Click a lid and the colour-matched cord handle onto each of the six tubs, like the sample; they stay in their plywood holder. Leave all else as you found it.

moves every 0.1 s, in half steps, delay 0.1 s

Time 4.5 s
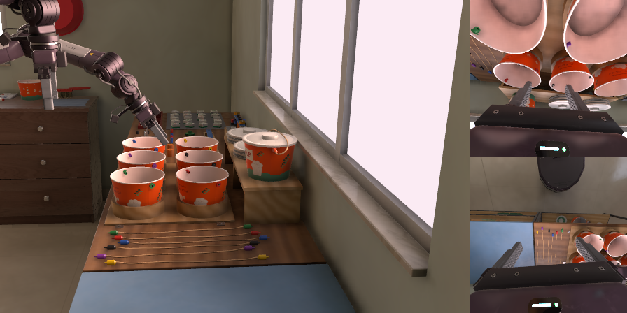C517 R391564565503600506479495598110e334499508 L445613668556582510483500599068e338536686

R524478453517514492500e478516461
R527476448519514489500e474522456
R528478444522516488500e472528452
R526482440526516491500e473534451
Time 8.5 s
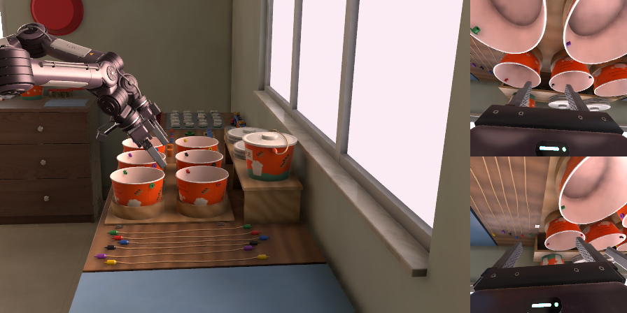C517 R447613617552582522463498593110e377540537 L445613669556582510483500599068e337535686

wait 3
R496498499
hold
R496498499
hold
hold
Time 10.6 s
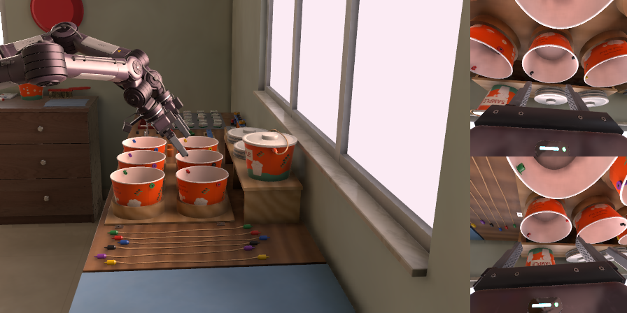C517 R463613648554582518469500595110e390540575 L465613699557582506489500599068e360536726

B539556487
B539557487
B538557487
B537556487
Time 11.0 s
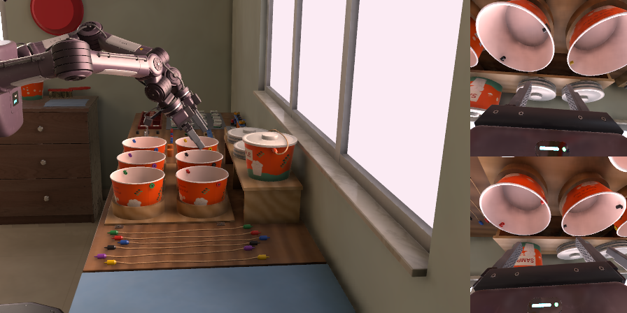C517 R474613666555582516472500596110e397540593 L477613718557582504493500600068e371535745

B536553488
B535550489
B532546489
B528541490
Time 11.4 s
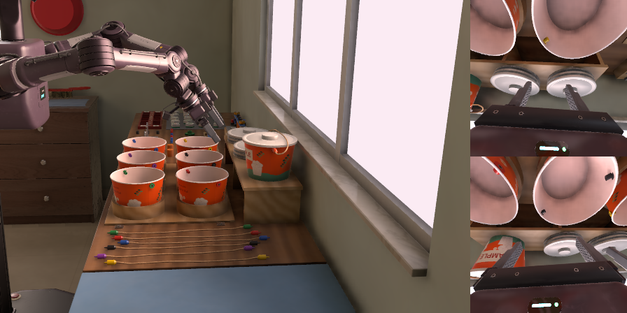C517 R487613688556582513476500597110e408540621 L493613740557582502497500600068e390535774

B525536491
B521531493
B517525494
B512518496
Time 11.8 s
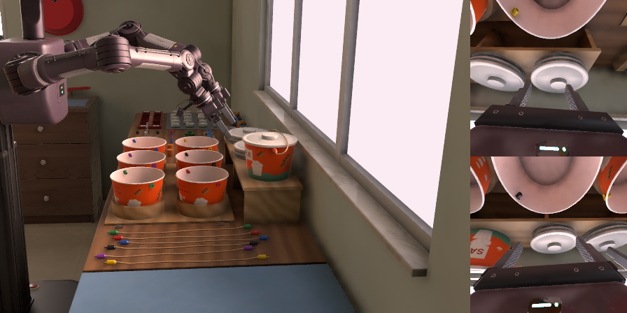C517 R495613699556582512479500598110e413540631 L502613750557582500499500600068e398535785

B508512497
hold
hold
hold
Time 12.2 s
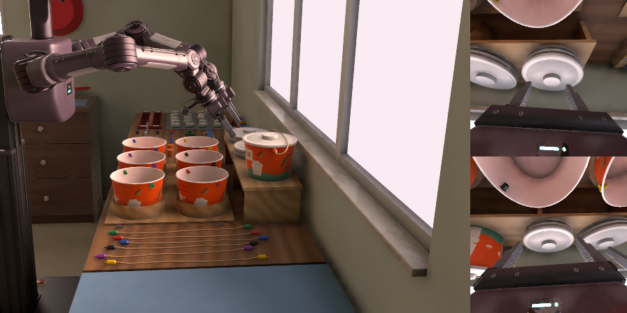C517 R498613704556582511480500598110e416540636 L505613755557582500500500600068e402535790

hold
hold
hold
hold
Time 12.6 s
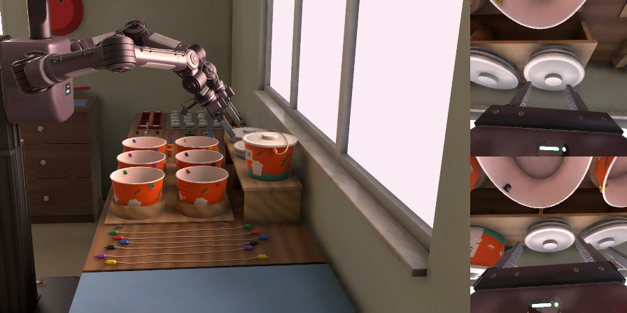C517 R498613703556582512480500598110e416540636 L505613754557582500500500600068e401535790

hold
hold
hold
R511500502500500500460 L502500501
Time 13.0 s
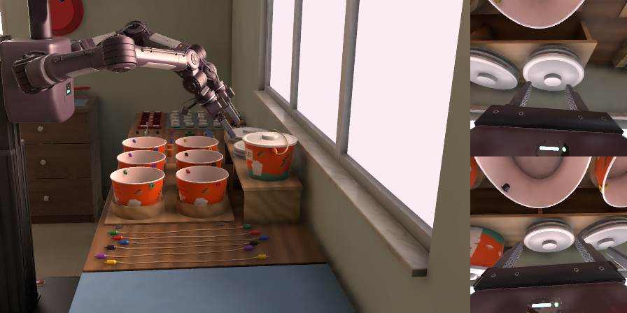C517 R498613703556582512480500598110e416540636 L505613754557582500500500600068e401535790

R526502505500500500460 L509502504
R544504510500500500460 L517504507
R560504511 L522506510
R566506513 L525508509
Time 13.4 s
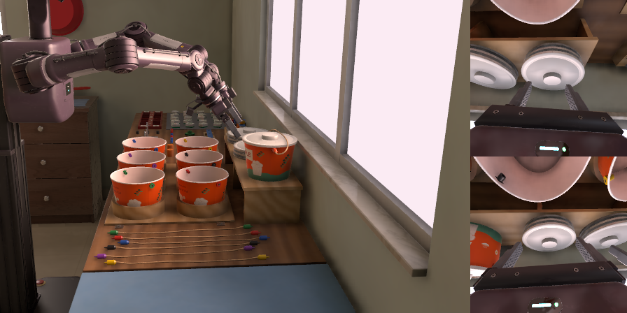C517 R504614704556582512480500598110e417542641 L507613755557582500500500600068e402537788

R563508513501498498469 L523508508
R547504509 L517506507
R530500506 L510502507
R513498502
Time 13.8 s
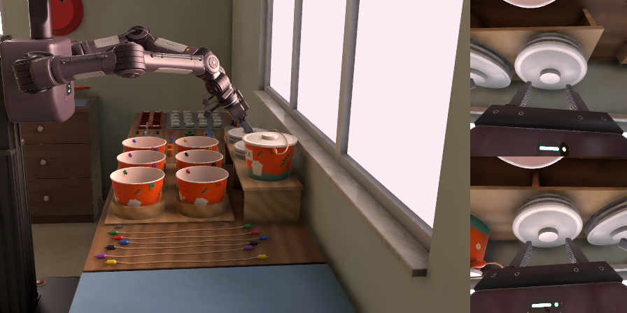C517 R518616707556582512479500598068e419546653 L513615757557582500500500600068e405540785

hold
hold
L498498499
hold
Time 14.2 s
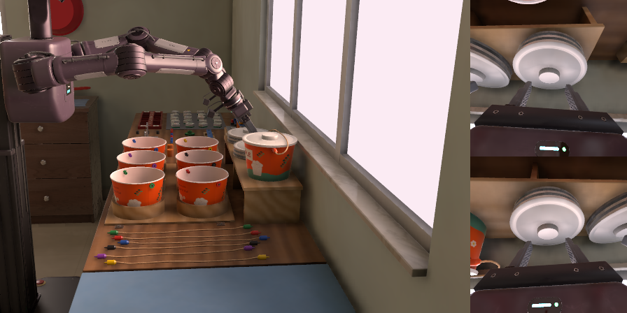C517 R520615708556582512479500598068e420547656 L514616757557582500500500600068e405541784

hold
hold
hold
L493496500
L492496502
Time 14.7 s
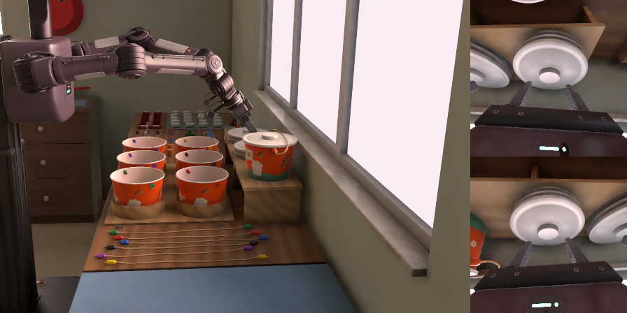C517 R520616708556582512479500598068e420547656 L514616757557582500500500600068e405541784

hold
L496498499
hold
hold
R504512501 L507512500500498500500
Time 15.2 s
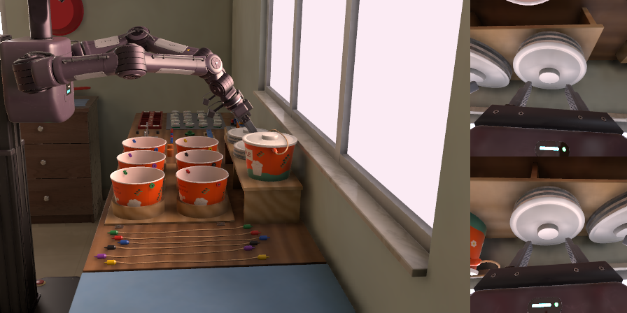C517 R520615707556582512479500598068e420547656 L513615757557582500500500600068e405541784

R512526503498500499500 L517526499
R512536503 L517536499
R509534501500500500477 L512532501501500498477
R501520498 L503520499
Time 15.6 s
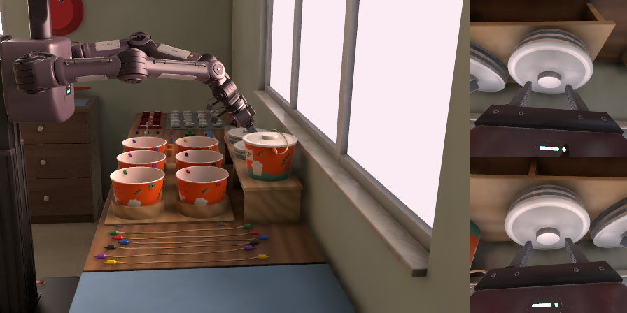C517 R523622708556582512479500598068e420551661 L517622757557582501499500600068e407546780

R496506499 L496508499
hold
hold
hold
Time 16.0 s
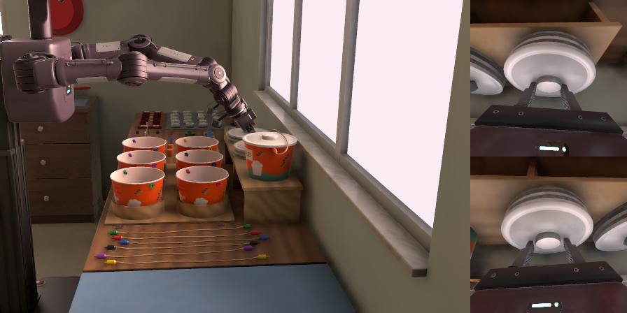C517 R524624708556582512479500598054e420554663 L518624757558582501499500600050e407548779

hold
L496498499500500500496
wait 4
R493500496
hold
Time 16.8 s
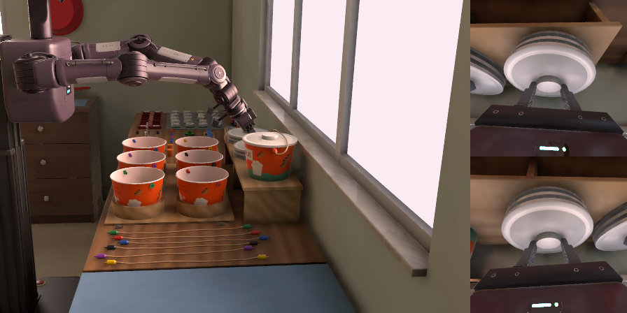C517 R524624708556582512479500598050e420554662 L518624757558582501499500600049e407548779

hold
R492500497
hold
hold
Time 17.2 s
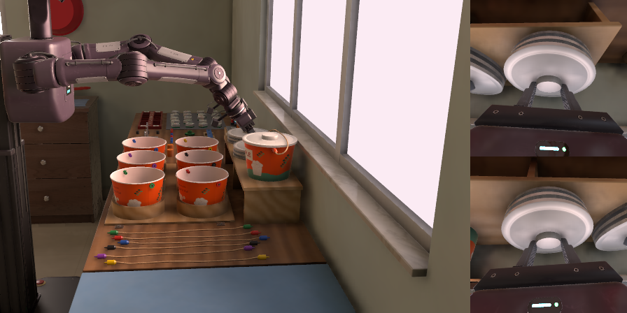C517 R524624708556582512479500598050e420554662 L518624757558582501499500600049e407548779

R494484498 L494482501
R486470496 L488468499
R460468492 L460468495
R428476488 L427478490
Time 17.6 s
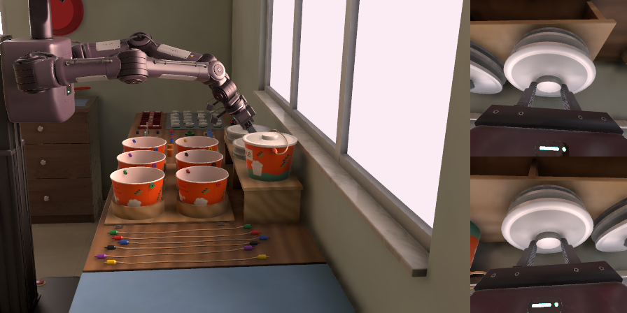C517 R522620708556582512479500598050e420552660 L516620757558582501499500600049e407546781

R409484485 L408486487e473464562
R401492482 L401496482e473480559
R401502479500502500500 L400504481499498502500e476498554
R402508478 L402508478
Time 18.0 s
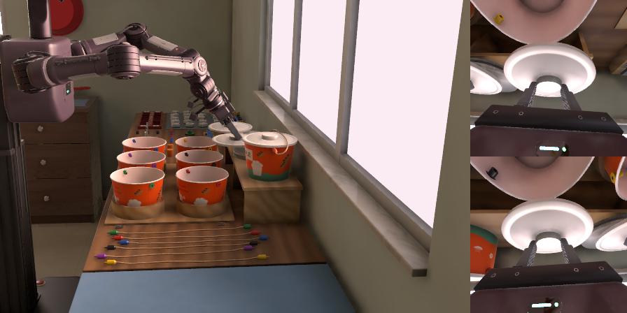C517 R502617704557581512479500598050e418546640 L496617754558581501499500600049e400538795

R402510473 L404510475
R405512470e481500446 L408512472
R409516471501502503500e481498456 L413516471
R421522474e484504466 L423520475
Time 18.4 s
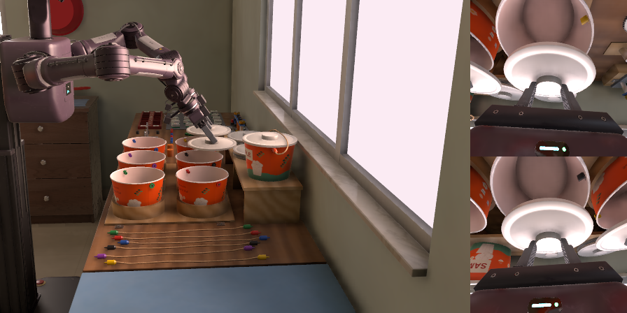C517 R481620699557581512480500598050e413545626 L476620748558582501499500600049e395537804

R451528484 L451526487
R478530493 L479530496
R494520498500500500500 L494522498
hold
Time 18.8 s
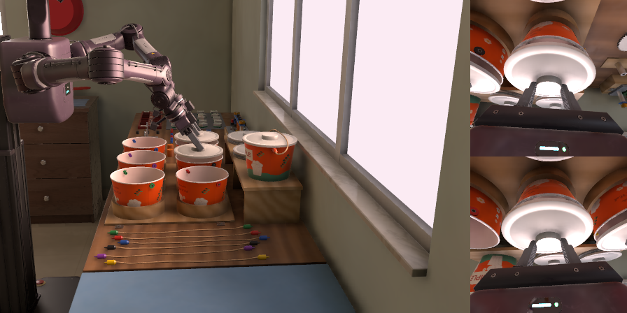C517 R472626695556582511480500598050e411547620 L467626746557582501498500600049e395539806

R497498501
hold
hold
hold
